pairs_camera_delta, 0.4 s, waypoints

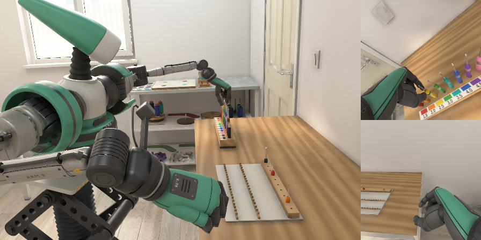R 45 158 566, 20 60 78, 96 3 -27, 13, tips 15 27 124, 15 67 126, 6 44 74, -10 41 66, -21 39 60. L 219 -86 1620, 5 96 27, -100 4 4, 0, tips 15 -36 124, 16 -57 126, 6 -44 72, -10 -40 64, -21 -39 58. Base. Camera 522, -5 -96 -28

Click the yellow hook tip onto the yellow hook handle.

R: position x=+0 y=+0 z=+0 grip=+1 thumb thumb_x=+0 thumb_y=+0 thumb_z=+0 index index_x=-1 index_y=+0 index_z=+0 middle middle_x=+0 middle_y=+0 middle_z=+0 ring ring_x=+0 ring_y=+0 ring_z=+0 little little_x=+0 little_y=+0 little_z=+0 | L: grip=+8 thumb thumb_x=+0 thumb_y=+5 thumb_z=+0 index index_x=+0 index_y=-6 index_z=+0 middle middle_x=+0 middle_y=+0 middle_z=+2 ring ring_x=+0 ring_y=+0 ring_z=+2 little little_x=+0 little_y=+0 little_z=+1 | base forward=+0 left=+0 turn_left=+0.0
